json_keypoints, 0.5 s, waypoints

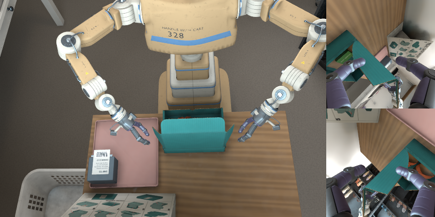R 553 -189 950, 43 64 -63, -73 -17 -67, 58, tips 0 -37 137, 0 37 137. L 551 184 950, 44 -64 -63, 73 -16 67, 58, tips 0 37 137, 0 -37 137. Base. Camera 978 15 2155, -42 -11 -90, -1 99 -11
{"right": {"points": [500.9, -266.1, 1025.9, 581.4, -182.7, 975.9, 524.5, -195.7, 923.9], "thumb": [0.0, -37.3, 136.9], "index": [0.0, 37.4, 137.1]}, "left": {"points": [498.0, 260.7, 1026.2, 579.0, 178.0, 976.1, 522.5, 190.5, 924.3], "thumb": [0.0, 37.0, 136.5], "index": [0.0, -37.4, 137.1]}, "base": [0.0, 0.0, 0.000]}

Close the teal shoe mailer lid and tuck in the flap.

{"right": {"points": [494.0, -222.5, 1024.9, 573.6, -137.7, 976.0, 518.9, -152.6, 922.9], "thumb": [0.0, -36.1, 136.6], "index": [0.0, 37.6, 137.8]}, "left": {"points": [490.3, 217.0, 1025.1, 570.6, 132.8, 976.4, 516.1, 147.4, 923.1], "thumb": [0.0, 36.5, 136.6], "index": [0.0, -37.3, 137.5]}, "base": [0.0, 0.0, -0.001]}
